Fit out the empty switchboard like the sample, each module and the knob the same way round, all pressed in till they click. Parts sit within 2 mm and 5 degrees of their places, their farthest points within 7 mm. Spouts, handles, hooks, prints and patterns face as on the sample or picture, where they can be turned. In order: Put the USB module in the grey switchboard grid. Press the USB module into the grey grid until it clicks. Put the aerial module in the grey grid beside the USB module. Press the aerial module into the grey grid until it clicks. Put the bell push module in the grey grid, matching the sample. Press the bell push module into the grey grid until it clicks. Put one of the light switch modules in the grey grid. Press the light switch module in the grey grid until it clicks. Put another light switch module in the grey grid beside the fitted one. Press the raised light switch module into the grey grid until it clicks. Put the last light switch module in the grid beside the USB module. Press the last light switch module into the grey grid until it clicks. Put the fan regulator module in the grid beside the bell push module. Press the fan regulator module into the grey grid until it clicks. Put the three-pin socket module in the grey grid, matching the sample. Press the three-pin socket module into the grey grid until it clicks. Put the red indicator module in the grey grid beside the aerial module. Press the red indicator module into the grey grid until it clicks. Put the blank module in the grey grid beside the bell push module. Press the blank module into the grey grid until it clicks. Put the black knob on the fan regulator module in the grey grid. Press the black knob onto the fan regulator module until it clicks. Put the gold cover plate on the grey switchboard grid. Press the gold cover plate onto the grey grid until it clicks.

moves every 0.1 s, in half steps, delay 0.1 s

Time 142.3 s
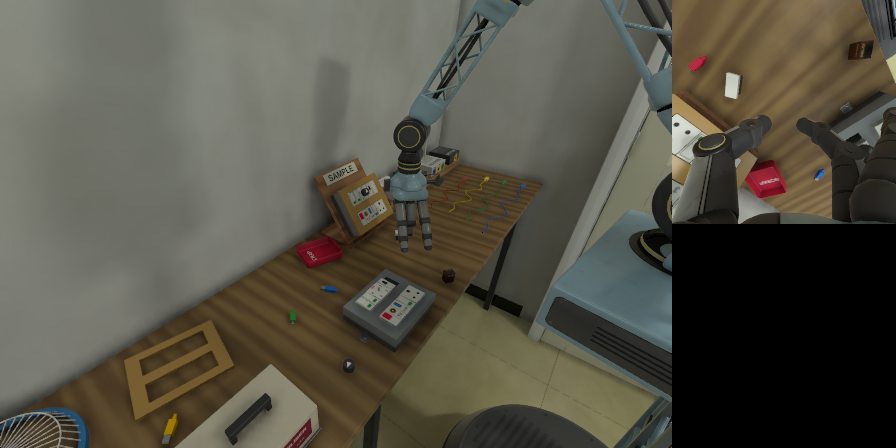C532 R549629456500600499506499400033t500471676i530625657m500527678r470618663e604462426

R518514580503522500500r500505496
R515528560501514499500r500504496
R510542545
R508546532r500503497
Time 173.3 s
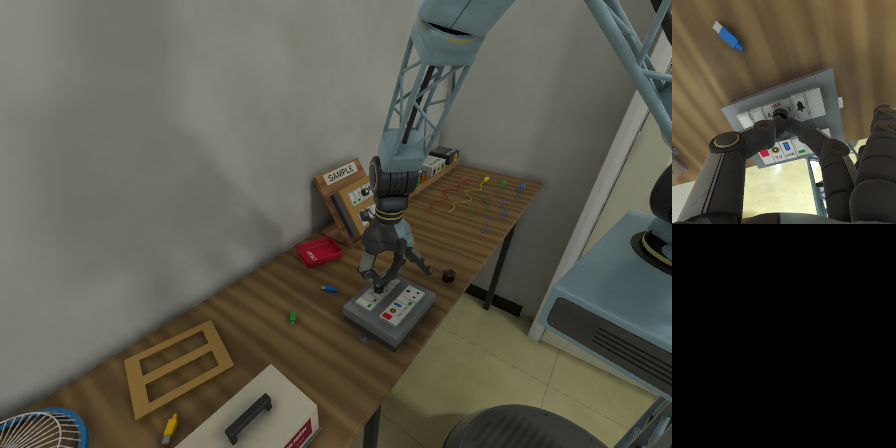C532 R527636402498600499590502544000t500491672i530617664m500509677r470617663e550469345

Rm500489495r500492505
Rm500489496r500492505
Ri500503498r500493504
R509532505t500503501i500503498m500491497r500498502
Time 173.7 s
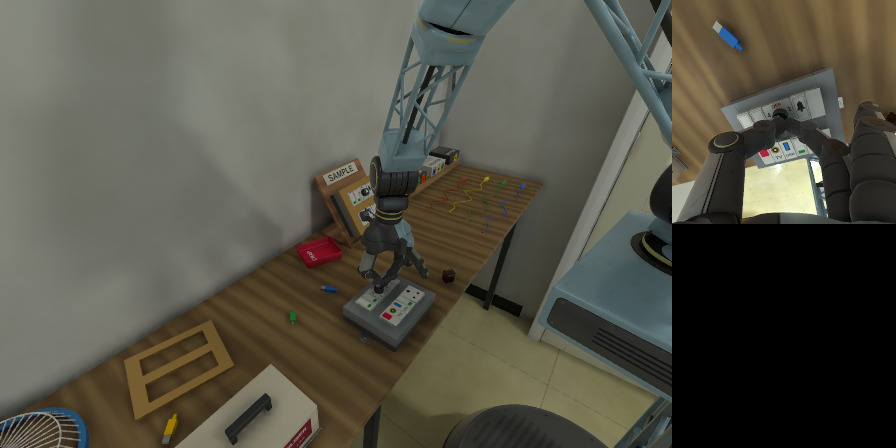C532 R527636403498600499590503544000t500491672i530604673m500509677r470607670e550469345

R509520505t500497502i500513491m500498498r500508495
R507500504t500491503i500520485m500507500r500517488
R507474504t500489503i500517488m500510501r500515488
R504456501t500490502i500509493r500512490
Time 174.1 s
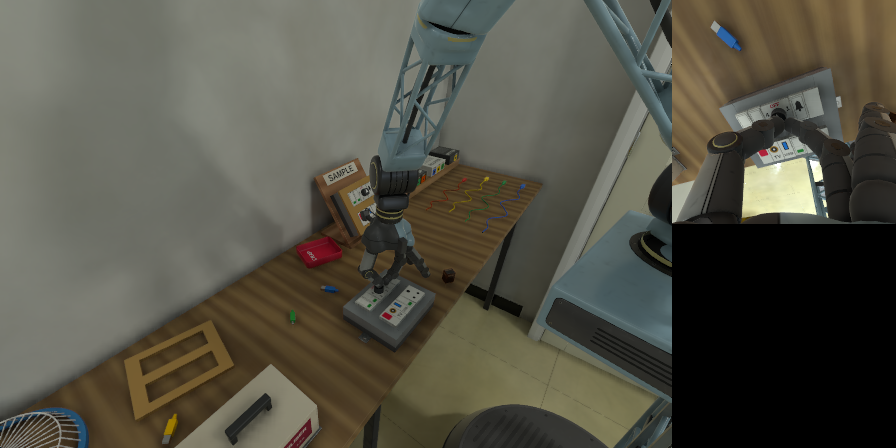C532 R528636403499600499590501544000t500488674i530612667m500510677r470613667e550469344

R501456499t500495501i500506495r500505496e519480471
R500474500i500504496e509490478
Rr500503497
Ri500503497r500502498
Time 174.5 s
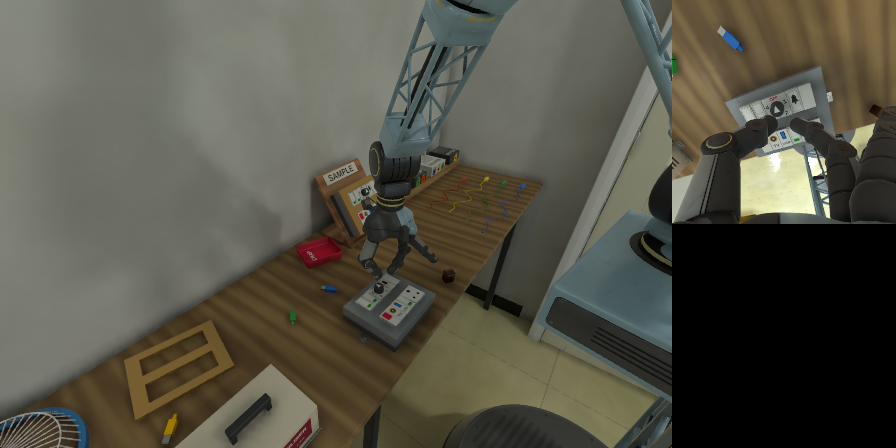C532 R529628403500600500590500543016t500479676i530623659m500518678r470623659e554465339

R500500500
R500500500
Rt500495502i500504497m500505502
Rt500470506i500502498m500530505r500499501
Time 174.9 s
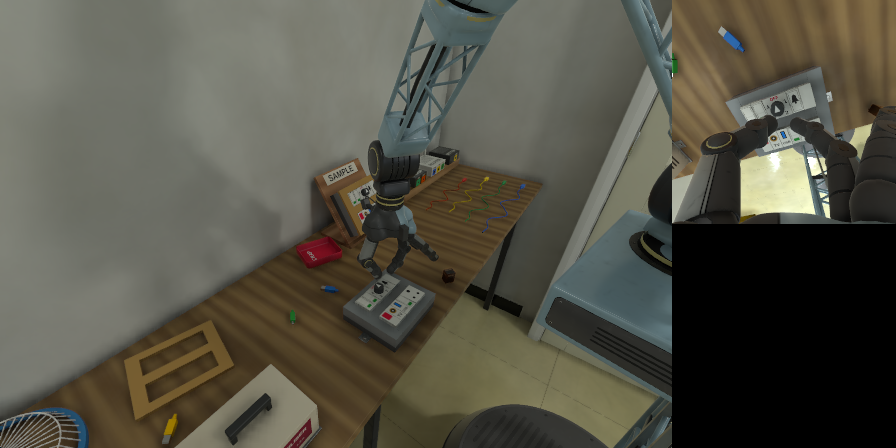C532 R529628403500600500590500544016t500479676i530622659m500518678r470624657e554465339

Rt500438501i500502498m500562500r500497502
Rt500419486i500499500m500574490r500495503
Rt500432478m500566479r500496502
Rt500455478i500497501r500498500
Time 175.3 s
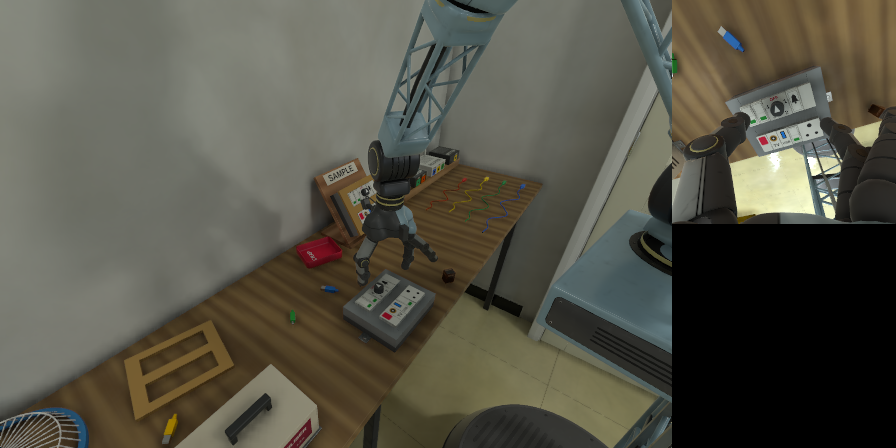C532 R529628403500600500590500544126t500426680i530624658m500575681r470621660e554465339

Rt500477485i500496502m500522487
Rt500489491m500510493
hold
hold
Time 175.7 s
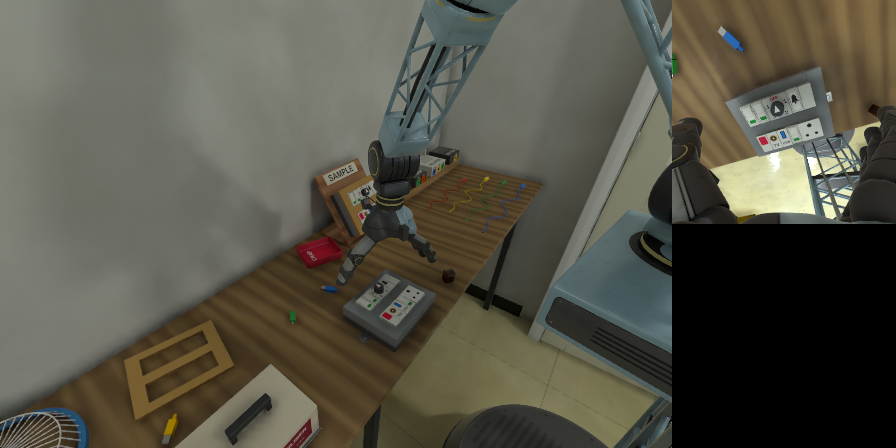C532 R529628403500600500590500544152t500384659i530619660m500617661r470619660e554465339

hold
R491500497500496500500t500503503i500496502m500496502r500496502
R477500492500490500500t500507507i500492504m500492505r500492505
R456500483500486500500t500510509i500490506m500490507r500490507
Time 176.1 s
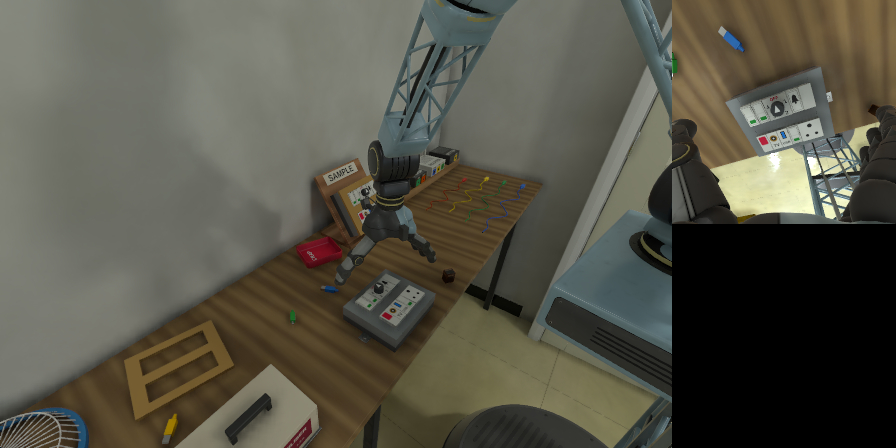C532 R528628403500600500590500545152t500381656i530617661m500617661r470617661e554466339

R437500477500480500500t500512510i500489508m500489508r500489508
R415500470500470500500t500512509i500489508m500490507r500491507
R401500465500458500500t500512509i500488508m500490507r500490507e479524475
R392500460499446501500t500506504i500494504m500494504e478526480
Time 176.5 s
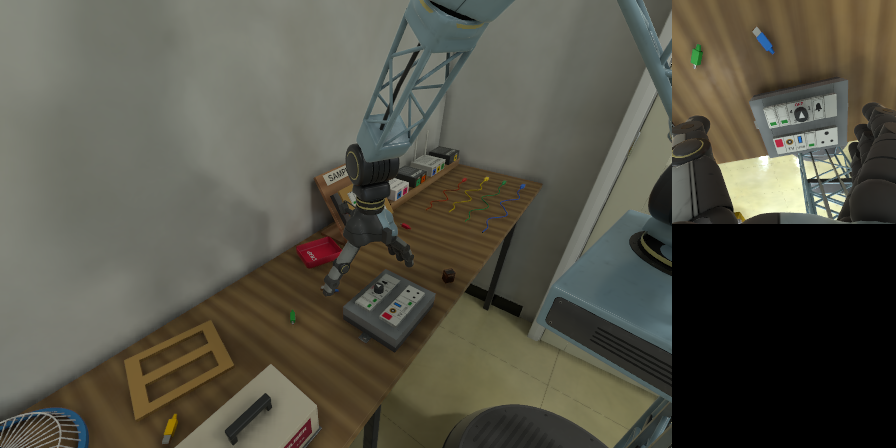C532 R515628398501600500582499558152t500393667i530605669m500604670r470605669e552469335

R387500457499440501500t500506504i500495504m500494504r500492505
R385500459500440503500t500505503i500501500m500499501r500498501
R383500459500444503500t500507504i500498501m500498501r500497501
R383500459499448501500t500503501i500497501m500497501r500498501
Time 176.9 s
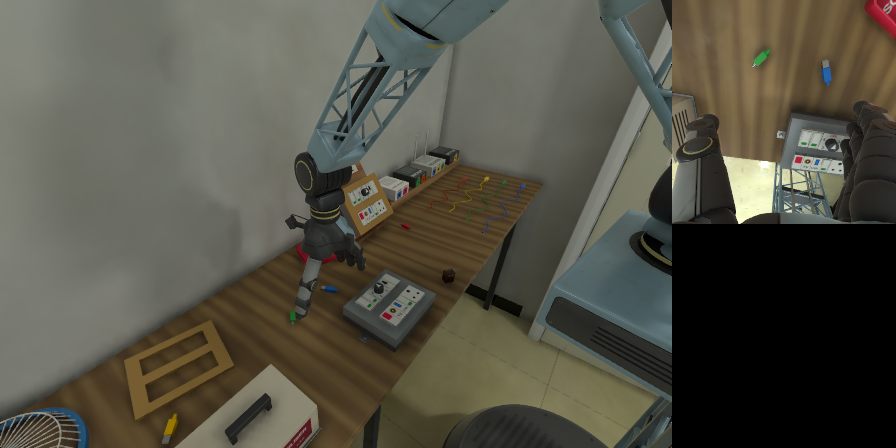C532 R492628390501600500551499586152t500401673i530598674m500597674r470597675e547475331

R384500457499450501500r500498501e469544495
R384500457499448501500t500499499i500498501
R384500457500446503500
R381498460500446503500
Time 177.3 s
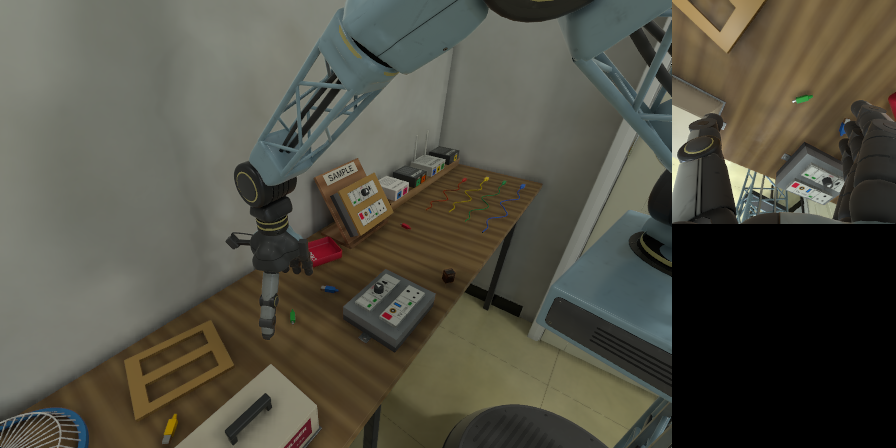C532 R467628380501600500515500599152t500404674i530595675m500595675r470595676e540484330

R383500459499448501500
R384500457499448501500e459564514
R385502462499448501500e461570516
R400502464497446503500e465566520
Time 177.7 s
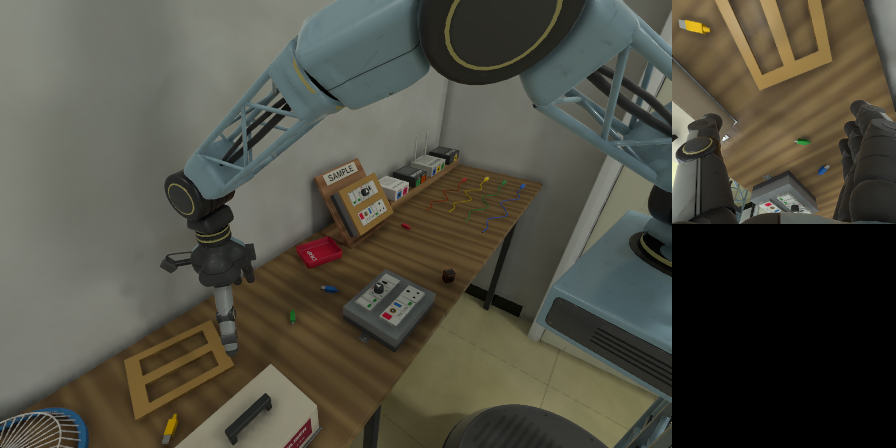C532 R442628371501600501476500597152t500404673i530595676m500595675r470595676e532497333

R415504470499450504500e468560522
R430512476500466503500
R440524479500482503500
R454544485499494501500
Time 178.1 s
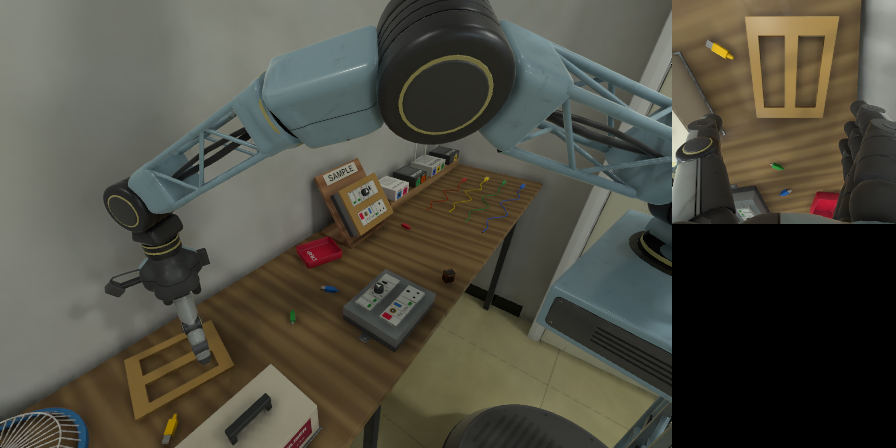C532 R423628364501600501444500583152t500404673i530595676m500595675r470595676e525511337

R466552490
R479546494
R489532498
R497516500
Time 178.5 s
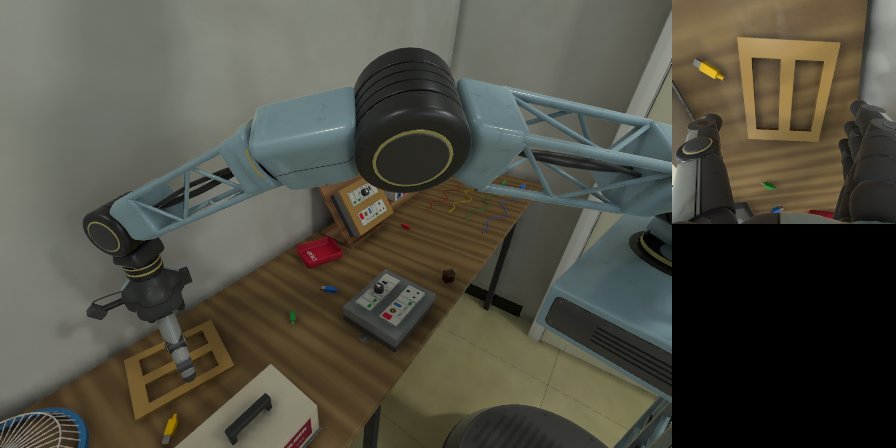C532 R415638361501600500442500581152t500404673i530595676m500595675r470595676e520525339

hold
hold
R500508500
R500518500
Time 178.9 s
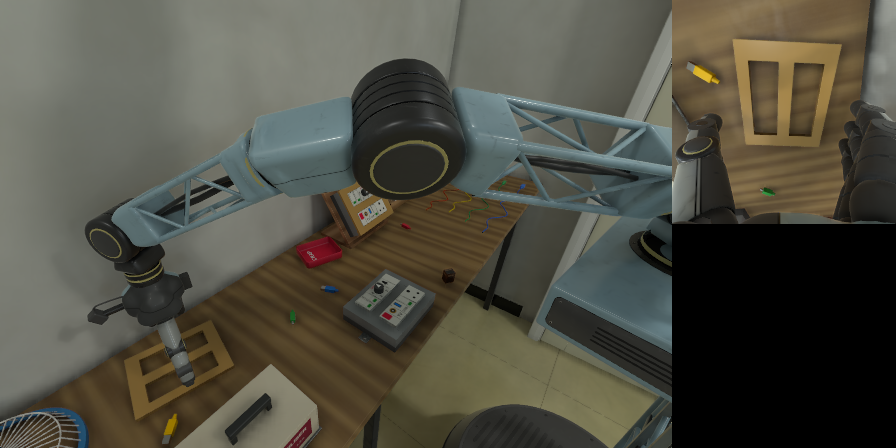C532 R415640361500600500442500582152t500404673i530595676m500595675r470595676e519526340

R500532500500498500500
R500538500
R500536500
R500528500
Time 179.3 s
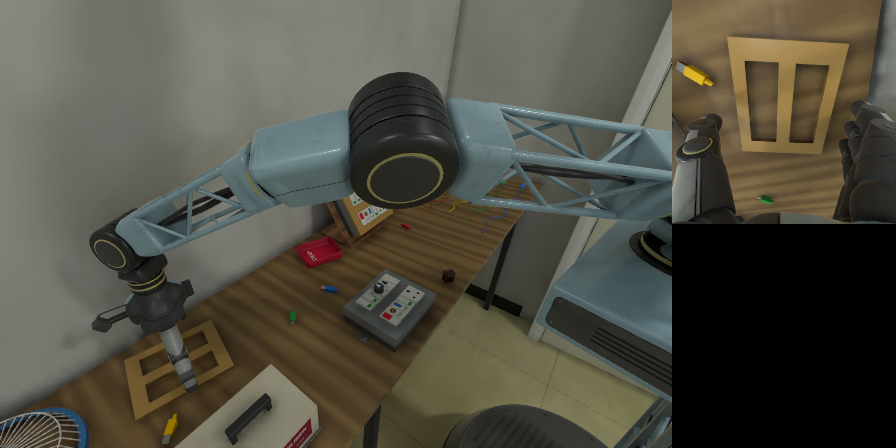C532 R415646361500600500441500581152t500404673i530595676m500595675r470595676e518531340

R503524500
R501522501
R500520500
R500516500
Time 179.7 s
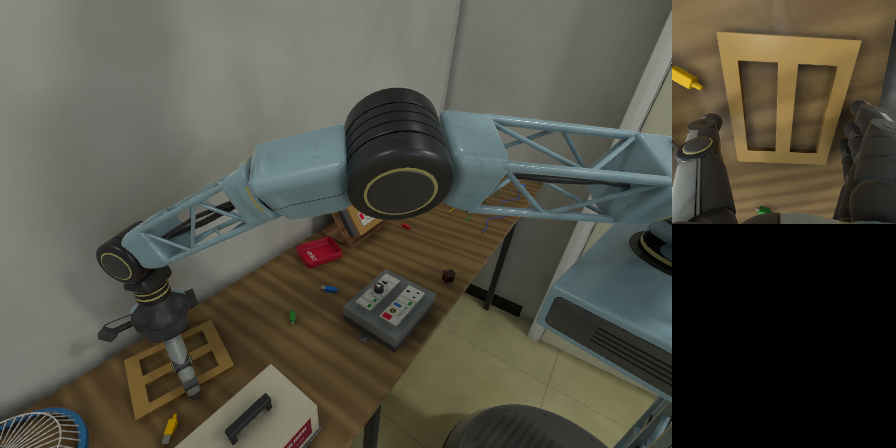C532 R415652361500600500441500581152t500404673i530595676m500595675r470595676e518534341

R500510500
hold
Rt500502501i500499501r500498501
Rt500507503i500496502m500497501r500496502
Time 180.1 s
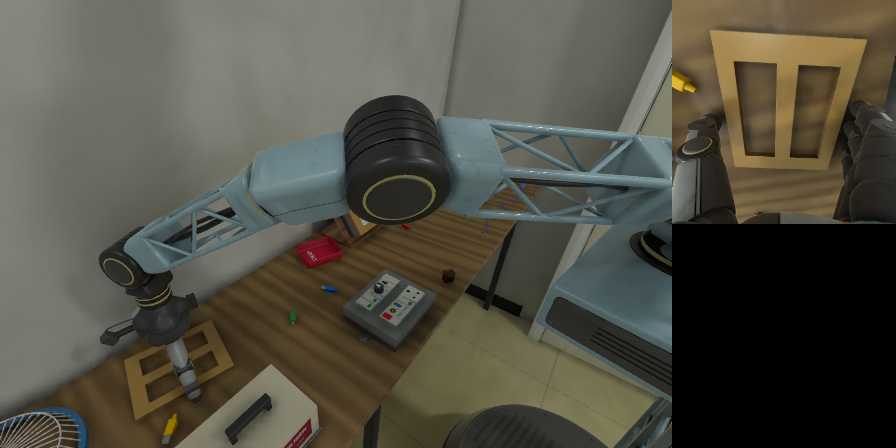C532 R415654361500600500441500581152t500403673i530595676m500595675r470595676e518536341

Rt500514506i500492503m500494503r500492503
Rt500516506i500491503m500493503r500491503
Rt500515506i500490504m500492504r500491504
Rt500515506i500491504m500492504r500491504
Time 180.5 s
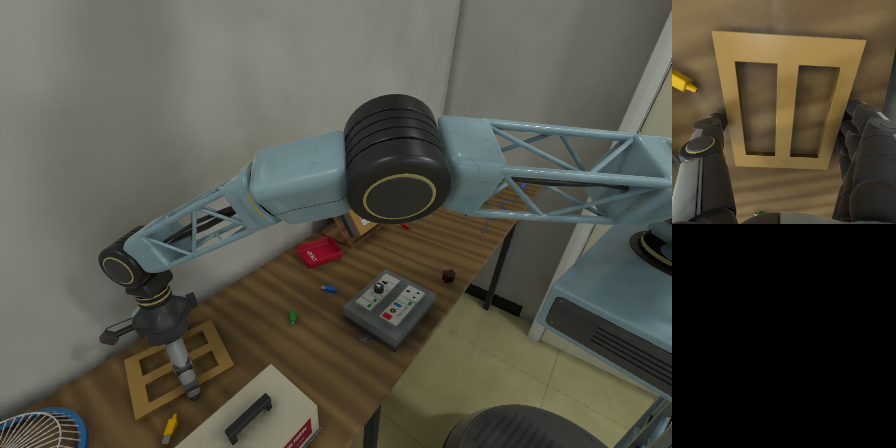C532 R415653361500600500441500581152t500411677i530590678m500590678r470589678e518535341

Rm500493503
Rt500515505i500491503m500492503r500491503
R503506500m500493502
R503502500t500515504
R503496500
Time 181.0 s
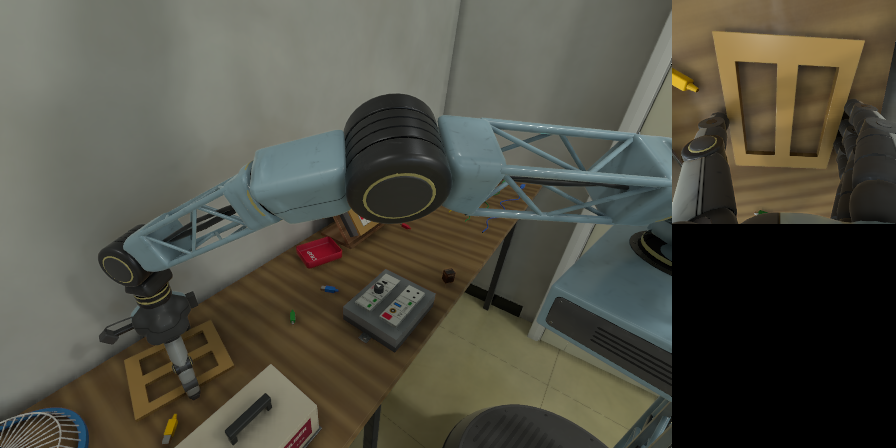C532 R414653361500600500441500581152t500412678i530588679m500588679r470588679e518535341

R503488500
R500480500
R500474500
R506462503
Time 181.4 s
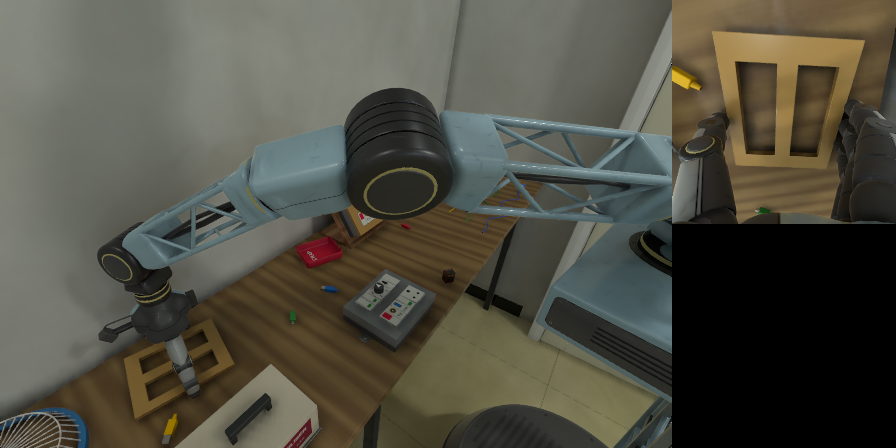C532 R415651361500600500441500581152t500412677i530588679m500588679r470588679e518533341

R517442505500498500500
R533424509500496500500e522420479
R550414514500496500500e530400479
R570420522500496500500
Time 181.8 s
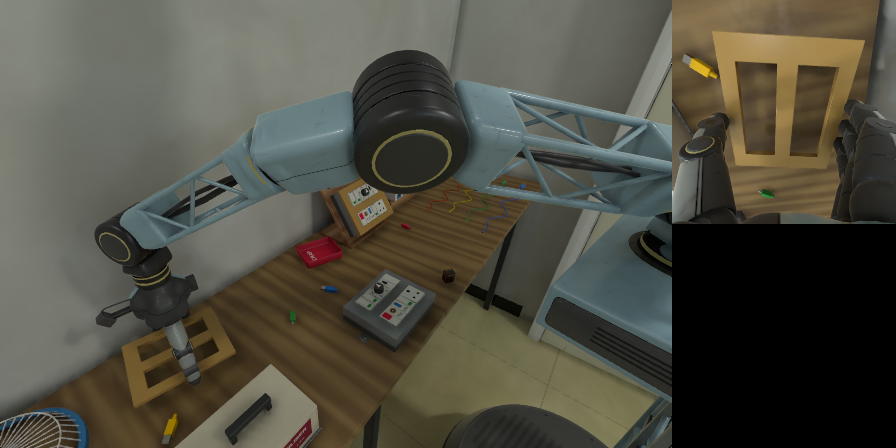C532 R418640362500600500440500580152t500412677i530588679m500588679r470588679e521522338

R592438528499494499500
R609462533500492497500
R616482534501492499500
R619494537501494499500
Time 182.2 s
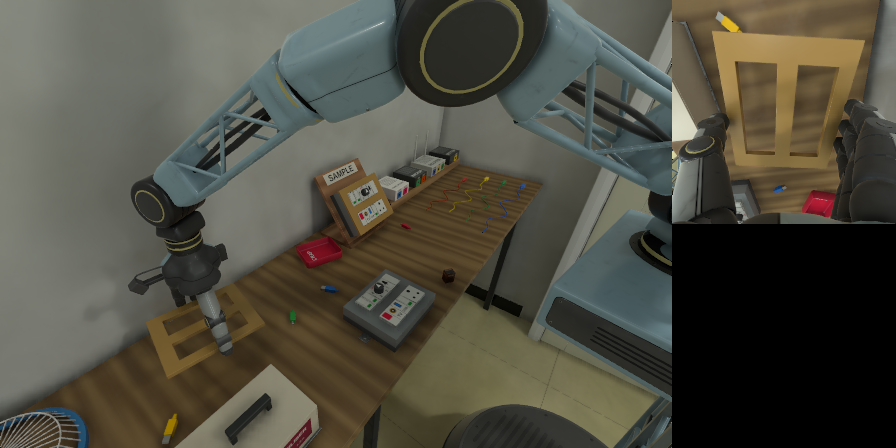C532 R436627367499600500437500578152t500412677i530588679m500588679r470588679e530498337

R620498538500494497500e546428510
R619500537500494497500e543436513
R617500536500494497500e544438517
R619498537500494497500e545442523
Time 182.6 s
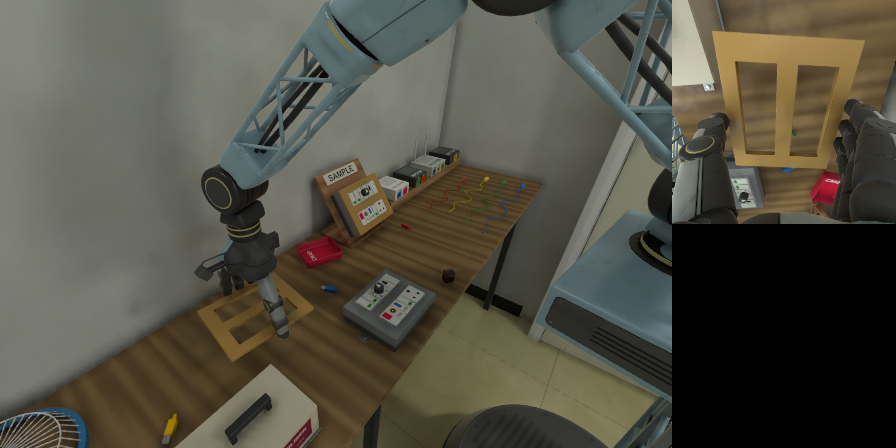C532 R461627375499600500433499574152t500412677i530588679m500588679r470588679e541481339

R619500537500494497500
R617500536500494497500
R617500536
R619498537500496500500
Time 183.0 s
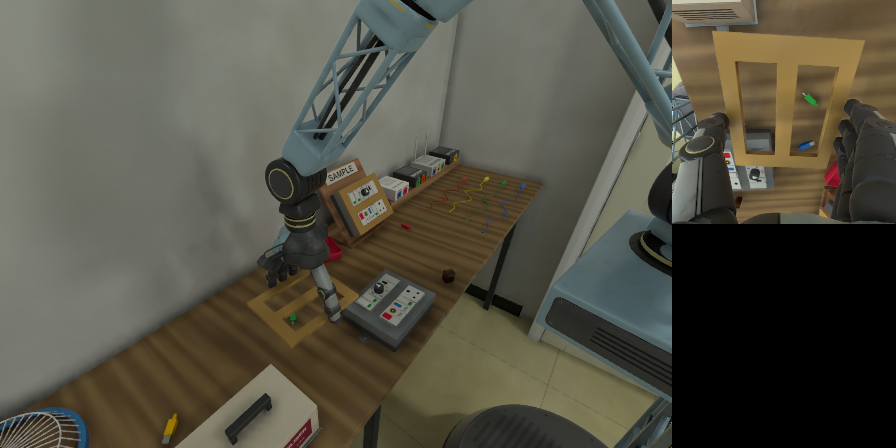C532 R485626383499600500430499571152t500412677i530588679m500588679r470588679e551469345

R619500534500494500500
R616500534500494497500
R610500534500494497500e539468534
R600502530500494497500e534474534
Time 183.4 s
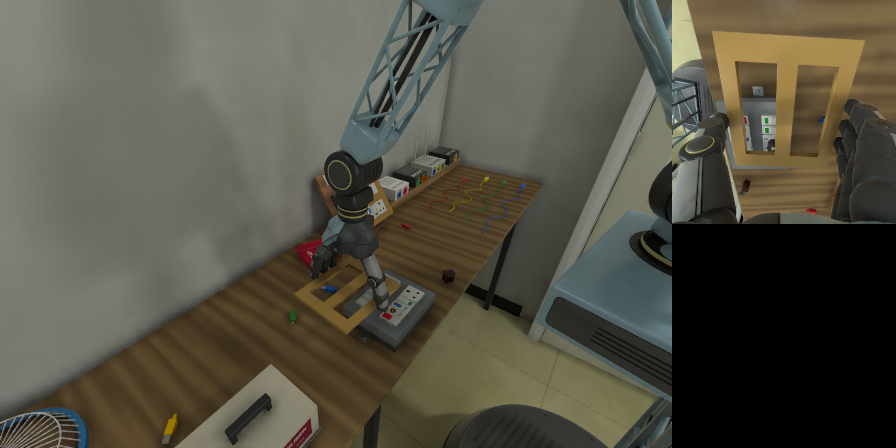C532 R510626390499600500427499568152t500412677i530588679m500588679r470588679e561459354

R586510525e524484536
R567524522499496499500e508498538
R550540517e490512540
R536544512e480520539
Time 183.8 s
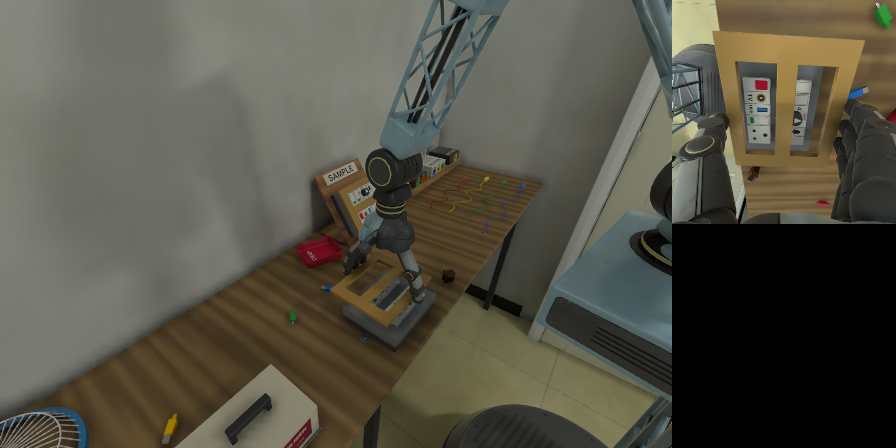C532 R529629396499600500425499566152t500412677i530588679m500588679r470588679e566455362

R520536505e483518530
R511522502e488512519
R504510501e496506507
Re499502501
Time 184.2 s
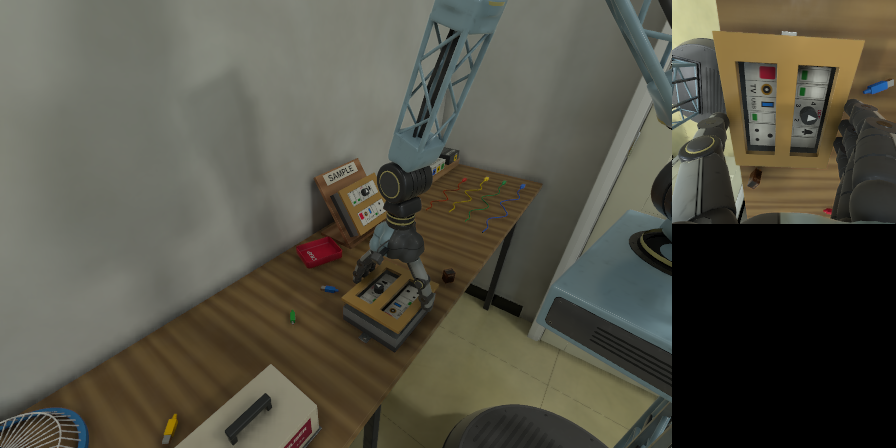C532 R534636398500600500424500565152t500412677i530588679m500588679r470588679e563459369

hold
hold
R497504500t500516505i500492502m500495502r500492502
R497508500
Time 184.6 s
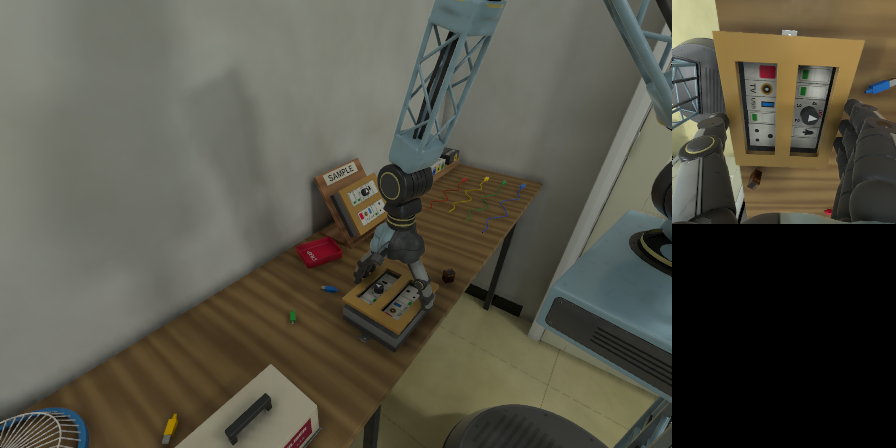C532 R534637398500600500424500565152t500412677i530588679m500588679r470588679e563459369

R497512500
R500510500
R500510500
R501510501
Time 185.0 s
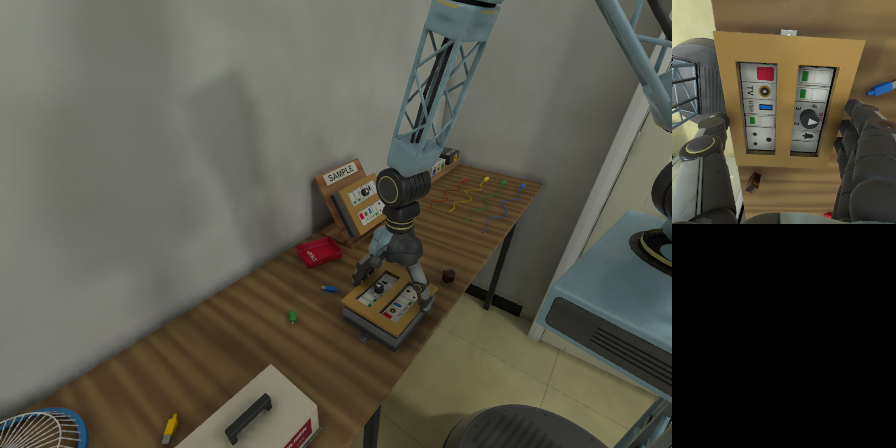C532 R534639398500600500424500565152t500412678i530588678m500588679r470588678e561461370

R501510501
R500508500
R500504500
R500502500
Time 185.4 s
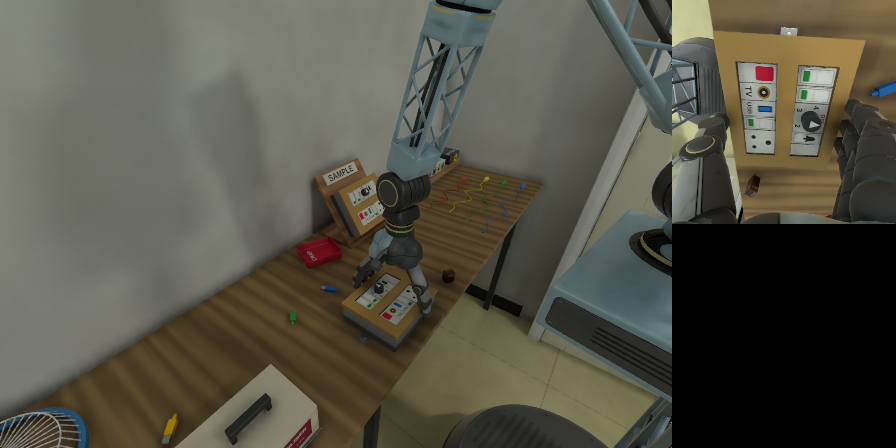C532 R534641398500600500424500565152t500412678i530588678m500588679r470588678e560462372

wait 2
Rt500511503i500494502m500496501r500494502
Rt500504502i500498501m500499501r500498501
Rt500499500i500501500m500501500r500501500
hold
Ri500501500m500501499r500501500
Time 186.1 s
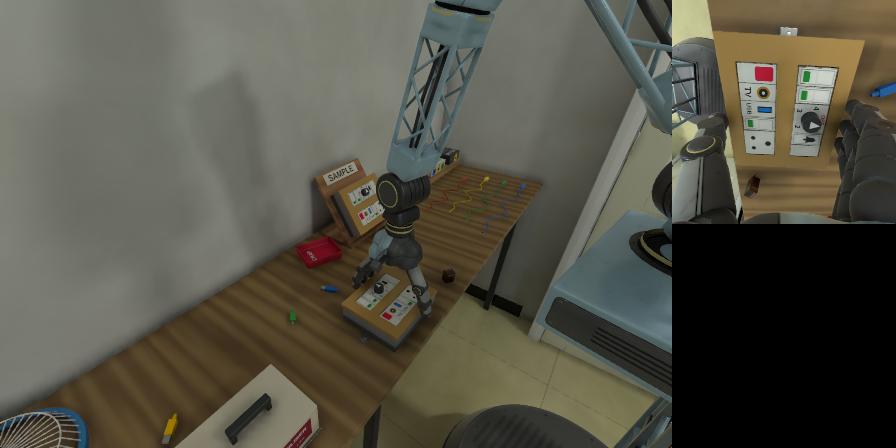C532 R534641398500600500424500565152t500410677i530589678m500589679r470589678e560462372

Rt500499500i500501500m500501499r500501500
Rt500498499i500503499m500503498r500503499
Rt500498499i500502499m500502499r500502499
Rt500497499i500502499r500502499
Rt500497498i500502499m500501499r500502499
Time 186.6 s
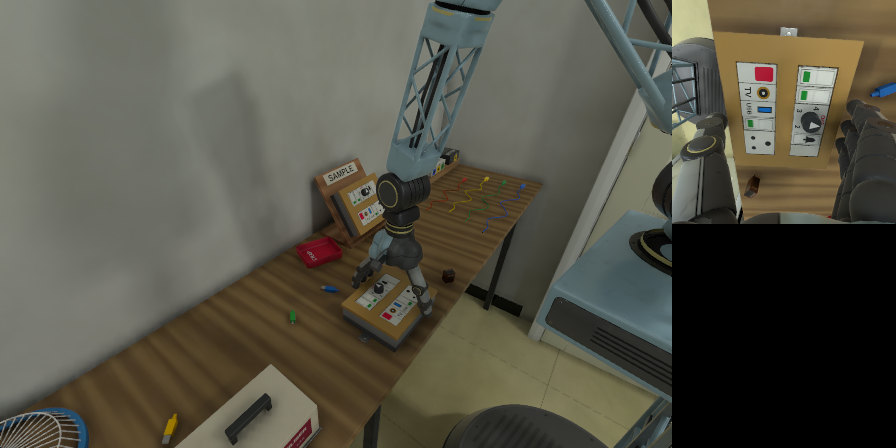C532 R534641398500600500424500565152t500408676i530592677m500592677r470592677e560462372

Rt500497498m500502499
hold
Rm500501500
hold
R500498500
R500490500
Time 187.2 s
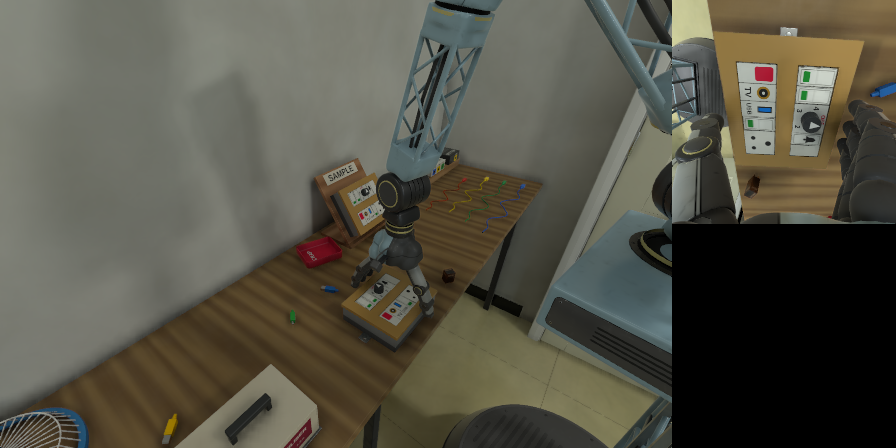C532 R534641398500600500424500565152t500405674i530593677m500593676r470593677e560462372

R499482499t500502502i500498501m500499501r500498501
R494484495t500504501i500495501m500495501r500496501
R490490490t500505502i500498501m500498501r500498501
R490492493t500502500
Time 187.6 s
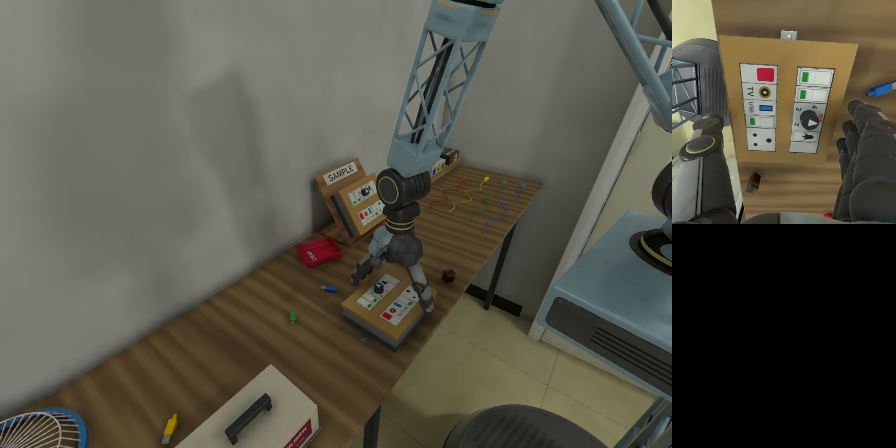C532 R533639397500600500424500565152t500406675i530591677m500592677r470591677e561460370

R497490497t500503500i500498501m500497501r500497501
R500490500t500506500i500494501m500493501r500493501
Rt500509500i500491500m500490500r500490500
R500498500t500510500i500490500m500490500r500490500
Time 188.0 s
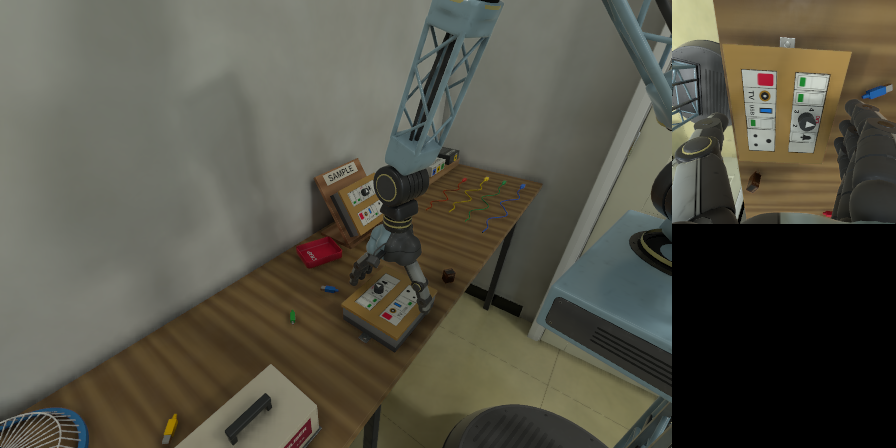C532 R532637396500600500424500565152t500412676i530588679m500587678r470587679e562459368

Rt500509499i500490499m500490499r500490499
Rt500507500i500490500m500490500r500490500
R501502501t500506500i500491500m500496500r500496500
R501504501t500506500i500496500m500496500r500496500
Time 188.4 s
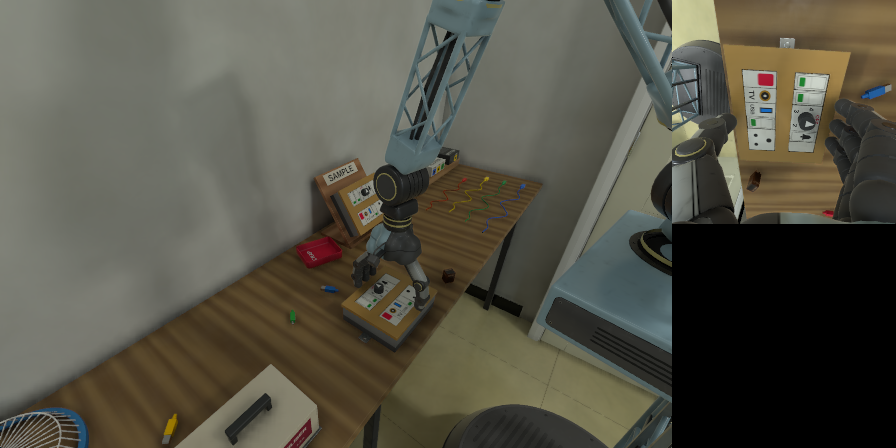C532 R532637396500600500424500565127t500423676i530574678m500573678r470573678e562459368

R500504500t500501500i500501500m500499500r500499500
R500504500t500502501i500497500m500494500r500495500
R500508500t500498500i500499500m500499500r500499500
R500514500t500502499i500498500m500498500r500498500
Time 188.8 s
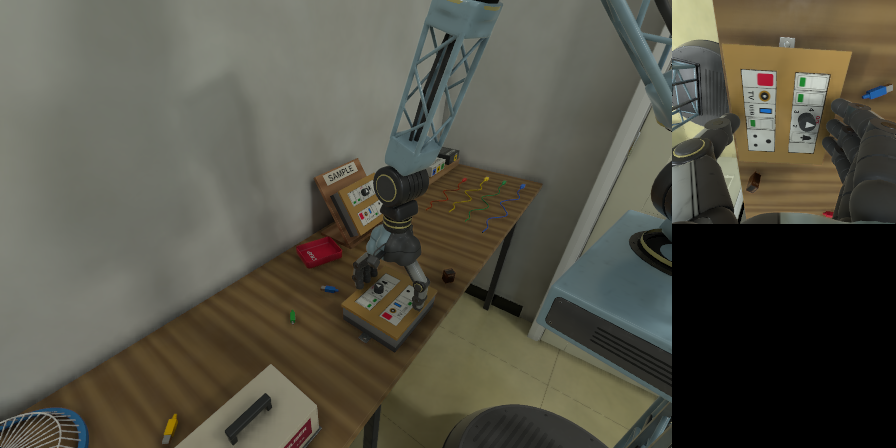C532 R532637396500600500424500565120t500427677i530570678m500570678r470570678e562460368

R500518500500502500500t500503499m500499500
R500520500t500509500i500496500m500495500r500495500
R501524499t500516502i500492501m500492501r500491501
R501528499t500516502i500491501m500490501
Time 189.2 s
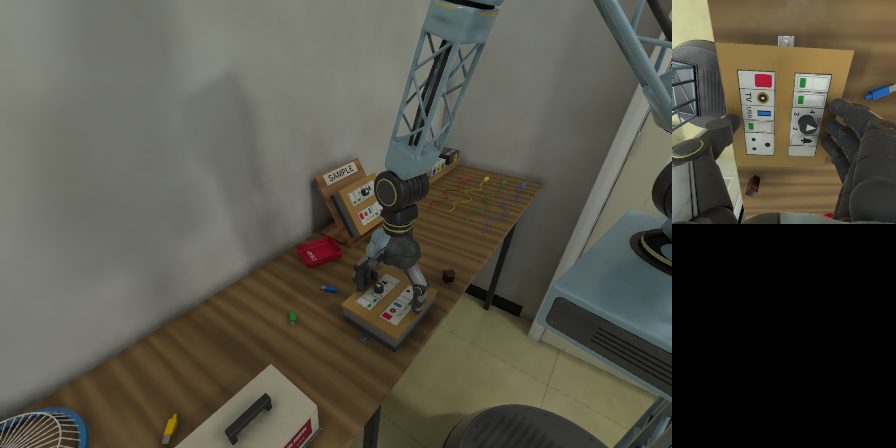C532 R532640396499600501425499566117t500428676i530568678m500568678r470568678e560461370

R500532500t500512501i500494501m500493501r500493501
R500536500t500509501i500495501m500494501r500495501
R500538500t500507501i500497501m500496501r500496501
R501538499t500506501i500498501m500497501r500497501
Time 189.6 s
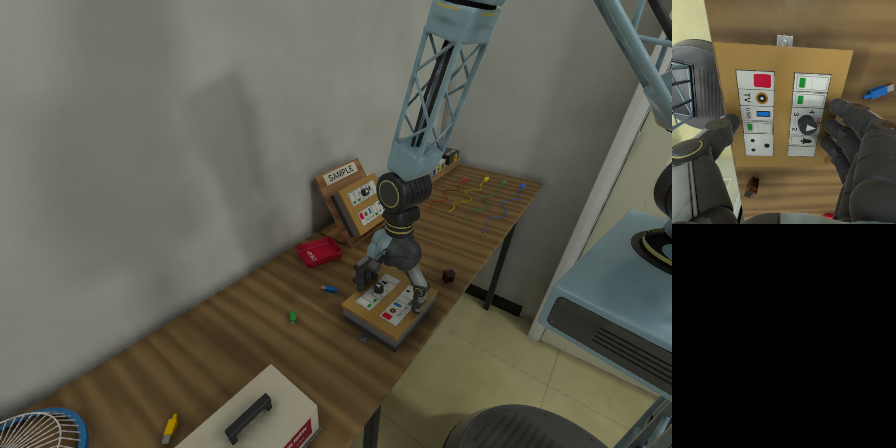C532 R532640396497600502425497566117t500427675i530567678m500567678r470567678e560461370

Rt500505501m500498501r500498501
Rt500504501i500499501
Rt500505501m500500501r500499501
R500536500496500493500i500500501
R500526500t500504502
R500512500t500503501i500498500m500497500r500497500
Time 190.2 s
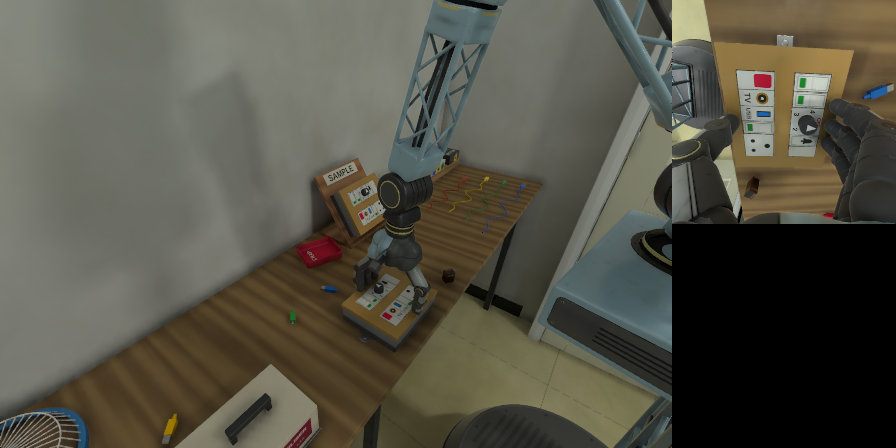C532 R532640396497600502425496566117t500427675i530568678m500568678r470568677e560461370

R501482499i500499500m500500501r500499500
R504450496
R510418490t500496501i500506501m500506501r500506501
R519406485t500487502i500511502m500510501r500511502
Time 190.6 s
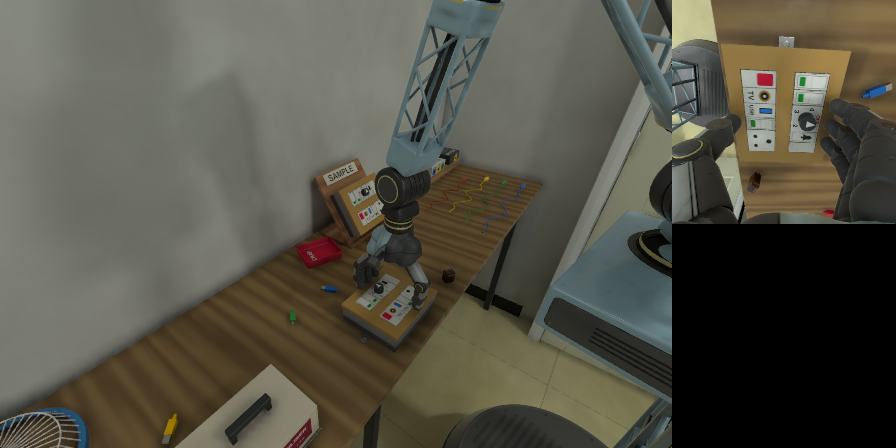C532 R532635396499600501425499566115t500429676i530567678m500568678r470567678e564458366

R522412482t500479500i500520500m500520499r500520500
R521424481t500485500m500515500r500515500
R515444487t500492499i500510499m500511499r500510499
R511464491t500496499
